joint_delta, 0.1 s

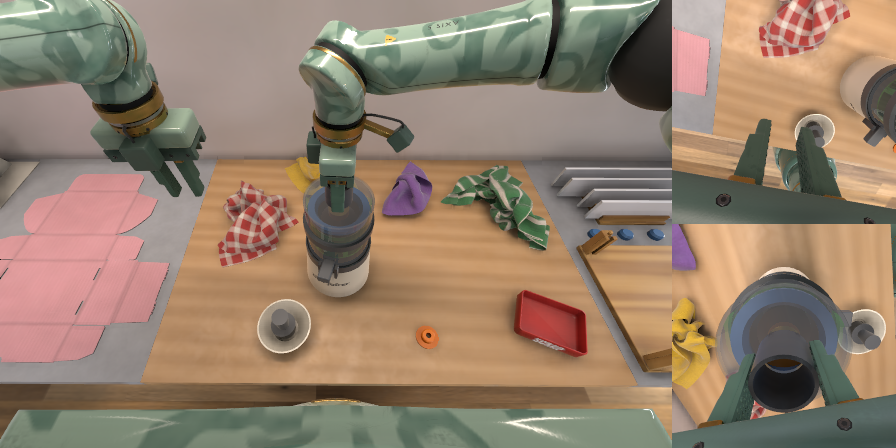R joints 103 10 -107 89 -107 90 -37, 451 -5 283, 0 0 -100, -100 6 0, 47. L joints 105 52 -100 113 128 -102 93, 424 230 326, 0 -2 -100, 1 -100 2, 25. Torso joints 414. Base. Head 0 54. Camera 115 0 661, 58 0 -81, 0 -100 0

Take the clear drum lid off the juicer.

R515497484501523483238490 L513490496489515482506500 B500500500
